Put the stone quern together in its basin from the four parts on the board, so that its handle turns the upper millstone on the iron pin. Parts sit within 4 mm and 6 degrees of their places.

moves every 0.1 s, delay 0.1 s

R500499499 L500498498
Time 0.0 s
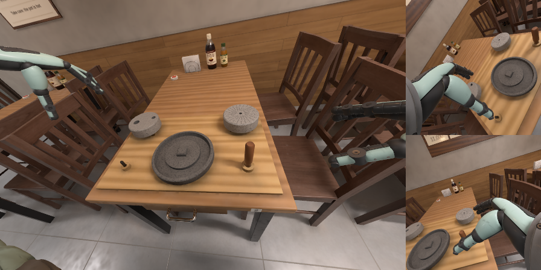C543 R541536285427549548556501583081t513490603i518589604m503590605e607571235 L430524317500600500455500411081t513510603i518411604m503411605e374533273 E528526

B501498505
R501498498 B505493516
B509487532
B514481546
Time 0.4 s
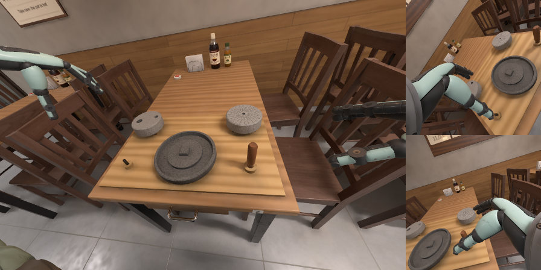C543 R541536285428549548556500583081t513490603i518589604m503590605e607571234 L430524317500600500455500411081t513510603i518411604m503411605e375533274 E528526

L503498499 B518476557
R501499499 B520474565
B520473568
B520473567
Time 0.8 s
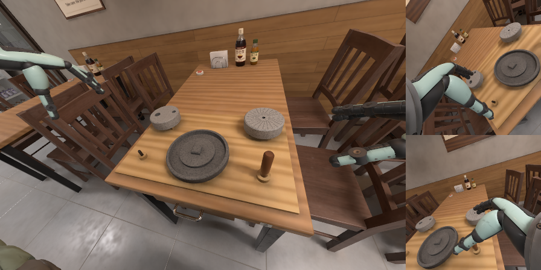C543 R541536285427549548556501583081t513490603i518589604m503590605e606571232 L430524317500600500455500411081t513510603i518411604m503411605e374533276 E528526

B519475562
B516478553
B512483540
B507489525
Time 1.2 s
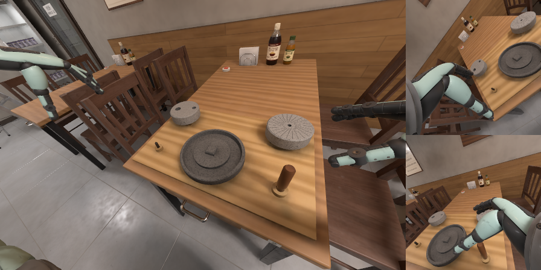C543 R541536284427549548556501583081t513490603i518589604m503590605e606571233 L430524317500600500455500411081t513510603i518411604m503411605e373533274 E528526

B503496510
hold
hold
hold
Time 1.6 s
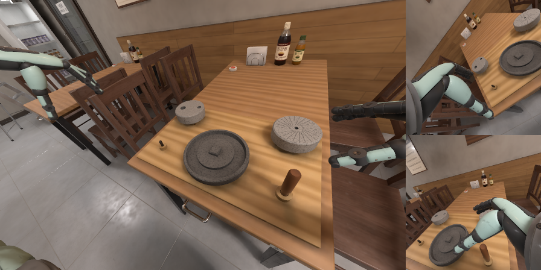C543 R541536284428549548556501583081t513490603i518589604m503590605e607571235 L430524317500600500455500411081t513510603i518411604m503411605e374533273 E528526

hold
hold
hold
hold
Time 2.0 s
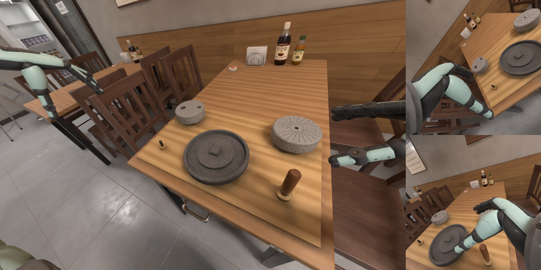C543 R541536284427549548556501583081t513490603i518589604m503590605e607571235 L430524317500600500455500411081t513510603i518411604m503411605e374533273 E528526

E497501
E478504
E448510
E419515
E406518
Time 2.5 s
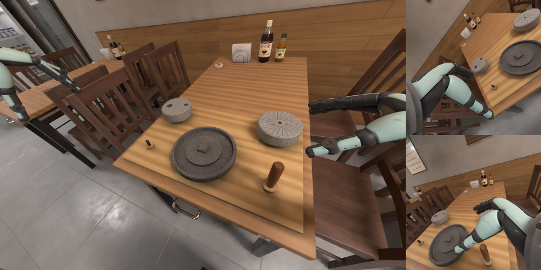C545 R534535289422549539545501589081t513490603i518589604m503590605e605570248 L419523308500600500466500406081t513510603i518411604m503411605e369532257 E521527

E415517
E443511
hold
hold
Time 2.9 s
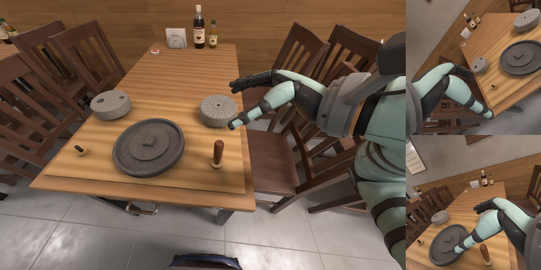C551 R512533298414549513515501599081t513490603i518589604m503590605e593568281 L398521280500600500497500400081t513510603i518411604m503411605e366530216 E501531

hold
hold
hold
hold
R500498499500497498500 L502500500500501496500
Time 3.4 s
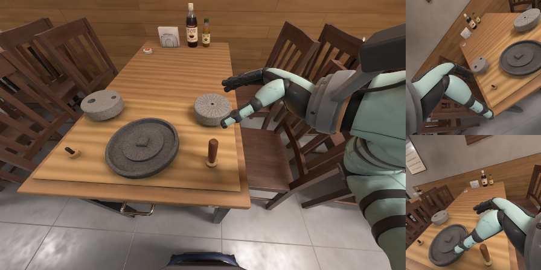C551 R511533298414549511513501599081t513490603i518589604m503590605e591568283 L396521278500600500499500400081t513510603i518411604m503411605e366530213 E500531

R499497500500493496500e502499500 L503502503501502491500
R497496500500487495500 L504505506502504484500
R496496499499481493500 L504507509504506478500
R497497497496475493500 L502508513506506473500
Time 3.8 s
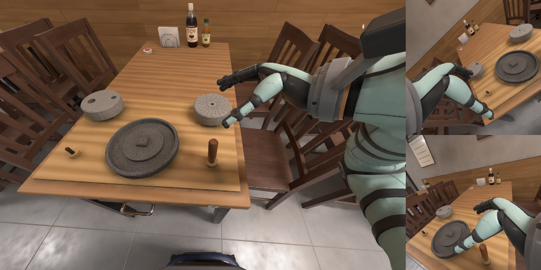C551 R509533298416555498498501600081t513490603i518589604m503590605e591568283 L398524280518598501495502400081t513510603i518411604m503411605e365534212 E500531

R499497493493470496500e489507502 L501508516508506470500
R503499489490467500500e486512501 L501510517509506469500
R506500485485466503500e486515500 L501511517510506469500
R511497482480465507500e484516499 L503513517510505470500
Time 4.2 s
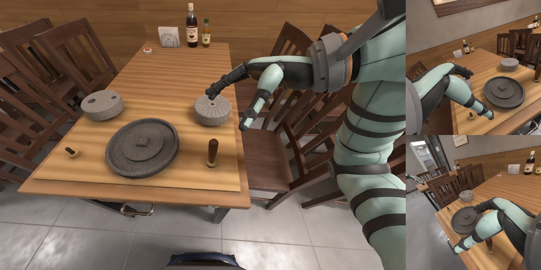C551 R510533293430555455454514588081t513490603i518589604m503590605e587570284 L400528288559580507489517402081t513510603i518411604m503410605e365546210 E500531

R515493480476465511500e481518499 L506514518509505472500
R518488481473466512500e477518499 L509514519507505474500
R520485485471467512500e474516500 L513513520506505476500
R522481489470467511500e471513500 L517511521504505478500e512538523
